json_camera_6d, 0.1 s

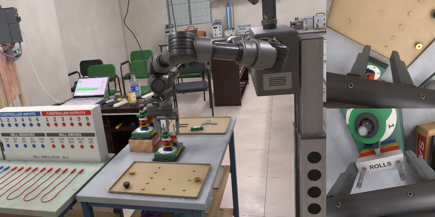R 31 121 1864, 12 95 28, -95 2 32, 86. L -3 93 1570, 12 95 27, -99 11 4, 36. Base. Camera 746, -12 -95 -27
{"right": {"position": [0.031, 0.121, 1.864], "rotation": [-0.304, 0.302, -0.904, -0.946, 0.020, 0.325], "gripper": 0.086}, "left": {"position": [-0.003, 0.093, 1.570], "rotation": [-0.011, 0.278, -0.961, -0.993, 0.112, 0.044], "gripper": 0.036}, "base": [0.000, 0.000, 0.000]}

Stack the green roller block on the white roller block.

{"right": {"position": [0.033, 0.114, 1.866], "rotation": [-0.296, 0.302, -0.906, -0.948, 0.023, 0.317], "gripper": 0.086}, "left": {"position": [-0.002, 0.093, 1.570], "rotation": [-0.011, 0.278, -0.961, -0.993, 0.112, 0.044], "gripper": 0.036}, "base": [0.000, 0.000, 0.000]}
